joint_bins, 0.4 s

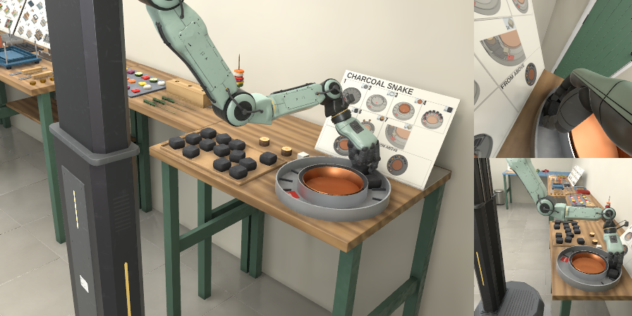R joints 7 27 68 -36 -79 85, 699 -193 48, 17 0 -98, 5 -100 0, 25, tips 19 26 148, 20 87 150, 8 54 76, -13 51 68. Torso joints 765. Base. Camera -647 -1196 836, 57 70 -43, 78 -63 3

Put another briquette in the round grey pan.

128 129 118 127 135 133 23 128 125 129 128 131 128 128 128 128 128 128 128 128 128 128 128
